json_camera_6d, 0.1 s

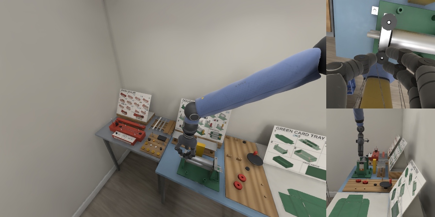R 142 303 718, -1 83 55, 95 18 -25, 12, tips 0 -18 176, 15 18 177, -15 15 177. Base. Camera 828, 0 -83 -56
{"arm": {"position": [0.142, 0.303, 0.718], "rotation": [0.307, -0.525, 0.794, 0.952, 0.178, -0.250], "gripper": 0.012, "thumb": [0.000, -0.018, 0.176], "index": [0.015, 0.018, 0.177], "middle": [-0.015, 0.015, 0.177]}, "base": [0.000, 0.000, 0.000]}

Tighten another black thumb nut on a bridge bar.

{"arm": {"position": [0.143, 0.302, 0.720], "rotation": [0.680, -0.406, 0.610, 0.733, 0.382, -0.563], "gripper": 0.000, "thumb": [0.000, 0.002, 0.166], "index": [0.015, 0.002, 0.171], "middle": [-0.015, 0.001, 0.171]}, "base": [0.000, 0.000, 0.000]}
